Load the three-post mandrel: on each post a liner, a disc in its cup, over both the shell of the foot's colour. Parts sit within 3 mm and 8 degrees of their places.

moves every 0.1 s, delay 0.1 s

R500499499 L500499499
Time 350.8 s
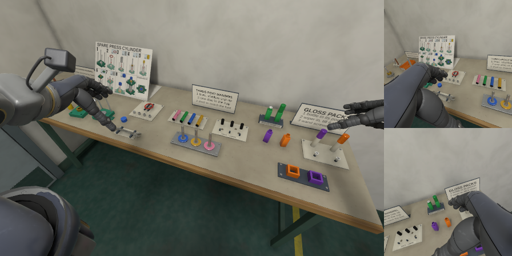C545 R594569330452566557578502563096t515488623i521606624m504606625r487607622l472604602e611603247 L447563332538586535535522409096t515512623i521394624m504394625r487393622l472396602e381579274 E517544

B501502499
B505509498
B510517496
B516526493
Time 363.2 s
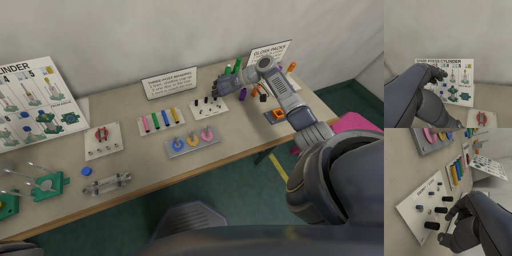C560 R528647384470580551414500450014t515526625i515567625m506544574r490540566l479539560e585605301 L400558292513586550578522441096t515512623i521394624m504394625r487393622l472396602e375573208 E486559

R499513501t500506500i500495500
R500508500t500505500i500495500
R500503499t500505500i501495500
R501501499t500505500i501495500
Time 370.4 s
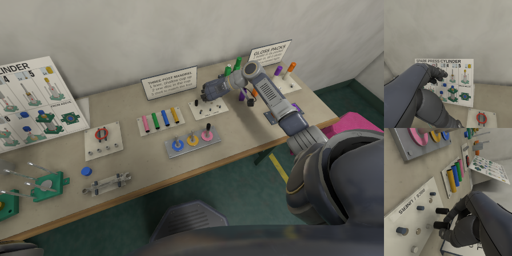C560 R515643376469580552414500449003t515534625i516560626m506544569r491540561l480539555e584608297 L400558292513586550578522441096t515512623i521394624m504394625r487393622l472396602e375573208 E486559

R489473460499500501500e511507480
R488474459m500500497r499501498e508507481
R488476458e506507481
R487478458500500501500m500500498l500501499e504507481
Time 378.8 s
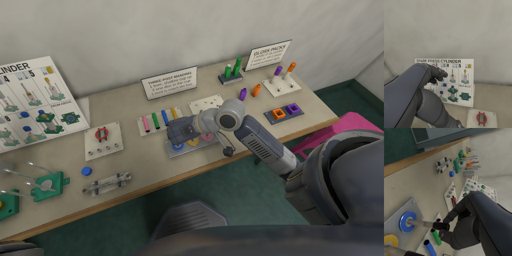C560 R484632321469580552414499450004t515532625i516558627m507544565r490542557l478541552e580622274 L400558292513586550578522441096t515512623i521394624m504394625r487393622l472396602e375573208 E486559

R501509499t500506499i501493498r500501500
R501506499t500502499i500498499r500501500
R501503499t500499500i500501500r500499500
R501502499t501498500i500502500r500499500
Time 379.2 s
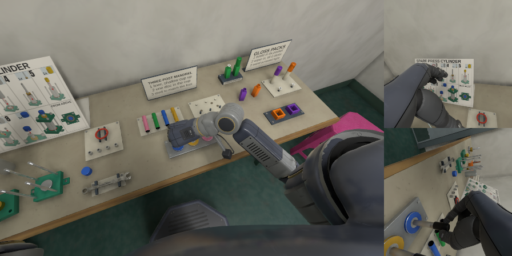C560 R484634321469580552414499450005t514531625i516559626m507544565r490542557l478541552e580623272 L400558292513586550578522441096t515512623i521394624m504394625r487393622l472396602e375573208 E486559

Rt501497500i500503500
Rt500496500i499504500
Rt500493500i499510499m500499503r500500502l500500502
R501498500t500496500i499508499m500498504r500501504l500500503
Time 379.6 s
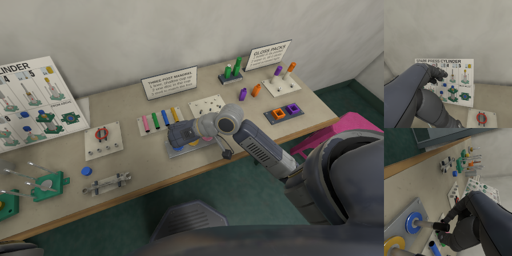C560 R484635321469580552414499450012t515527625i515563626m507544565r490541558l478541552e580623272 L400558292513586550578522441096t515512623i521394624m504394625r487393622l472396602e375573208 E486559

R499491504t500499500i500505499m500499507r500499506l500499504
R497483509r500500504l501498505
R496479512m499501504
R496478513i500499500r500500502l501499503
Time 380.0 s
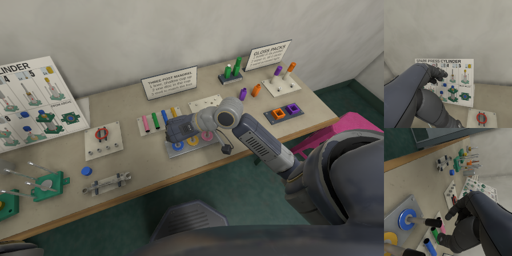C560 R483627325469580551414499449015t515525625i515569625m506543572r490541563l479539558e579621280 L400558292513586550578522441096t515512623i521394624m504394625r487393622l472396602e375573208 E486559

R497485508500500500500m500501502r500500502
R500494502
Rr500499501
R501499499r500499501
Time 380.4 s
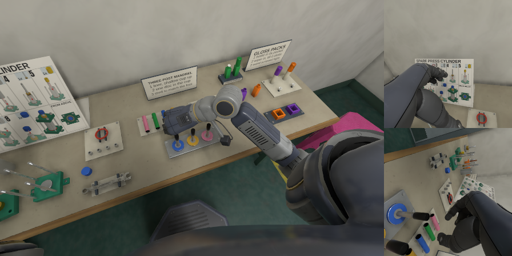C560 R482625327469580551414499449015t515525625i515568625m507544574r490541565l479539559e578619286 L400558292513586550578522441096t515512623i521394624m504394625r487393622l472396602e375573208 E486559

hold
Rt500498500i500504501
Rt500488502i499515502
Rt500474501i500528501
Rt500470499i500530498
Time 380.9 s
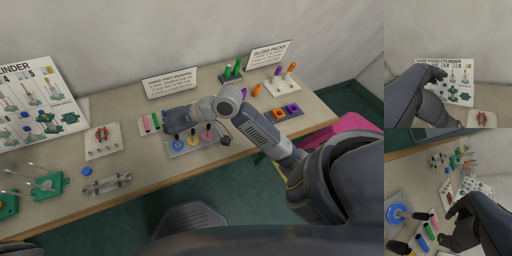C560 R482625327469580551414499449033t515515626i514583628m507544574r490540566l479539559e578619286 L400558292513586550578522441096t515512623i521394624m504394625r487393622l472396602e375573208 E486559

Rt500473497i501523496
hold
hold
hold
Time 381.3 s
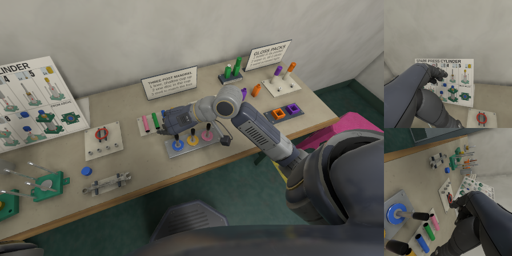C560 R482625327469580551414499449070t515489623i515604624m507544574r490540566l479539559e578619286 L400558292513586550578522441096t515512623i521394624m504394625r487393622l472396602e375573208 E486559

R506501507496504499500t500504501i500498500
R511503515493509499500t500514501i499490501
R513503519492511499500t500515500i499488501
R514503519492511499500t500513497i500491500
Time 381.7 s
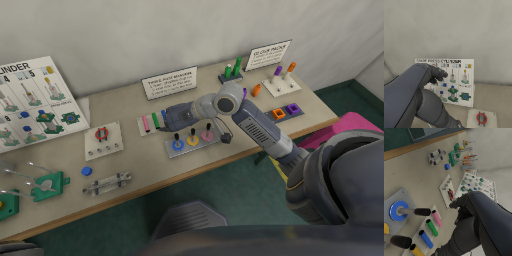C560 R485626331474584548410497457059t515497625i515597626m507544574r490540566l479539559e578618287 L400558292513586550578522441096t515512623i521394624m504394625r487393622l472396602e375573208 E486559

R513504518492510500500t500509492i500491492
R513504518492511500500t501512484i501490486
R513505518492511499500i501489483
R513506518492510499500t501511489i501490488
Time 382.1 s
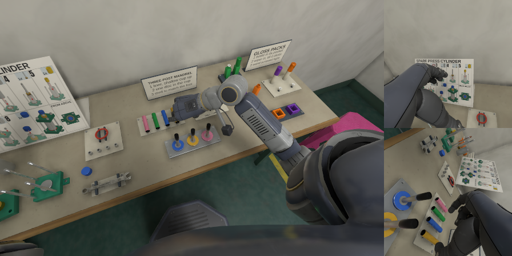C560 R492628340484590539403493476033t516514611i516580613m507544574r490540566l479539559e579617289 L400558292513586550578522441096t515512623i521394624m504394625r487393622l472396602e375573208 E486559

R513508518492510499500t501511496i501490495
R513509519492511499500i501490499
R513510519492511499500t501510500i502488500
R513511518492511499500i501495500
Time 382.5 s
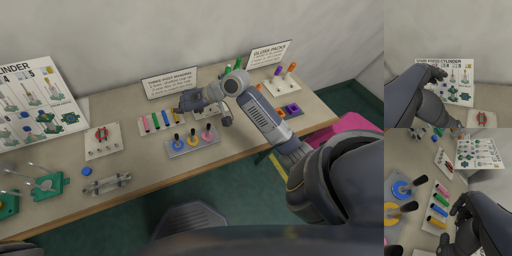C560 R498633349491595529401492493016t517525607i517568608m507544574r490540566l479539559e579616291 L400558292513586550578522441096t515512623i521394624m504394625r487393622l472396602e375573208 E486559

R512513517492510499500i501495500
R512514518493510499500t500504500i500497500
R512515518493510499500t499495499i500496499m500500499r500500499
R512516517493510499500t500498500i500498500m499500500r500501500
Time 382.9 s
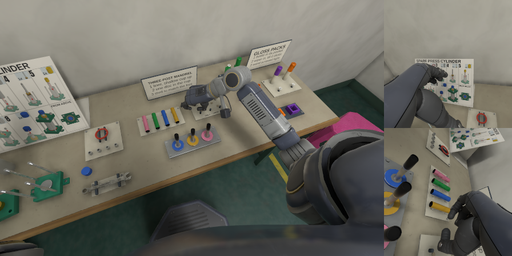C560 R502638356495598520400494508008t517531607i518563608m507544574r490540566l479539559e578615293 L400558292513586550578522441096t515512623i521394624m504394625r487393622l472396602e375573208 E486559

R512516516493509499500t500498499
R512516515493509499500t501503499i501497499m500500499r500500499l500500499
R511517515494509500500t500503500i500500499m500500501r500500501l500500501
R510518515494509500500t500502500i500498499m501500500r500500499l500500499
